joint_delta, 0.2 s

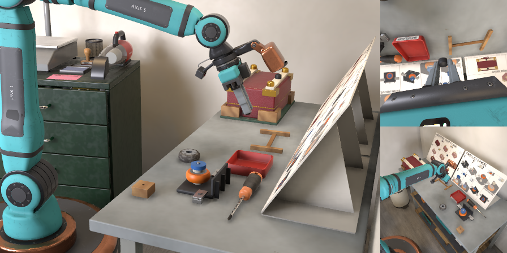R joints -36 -4 109 -3 48 5, 590 377 930, 38 23 -89, -53 84 -1, 20. Camera 1404 -650 1329, -67 67 -33, 70 71 1

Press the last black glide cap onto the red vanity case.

R416498489474516573480
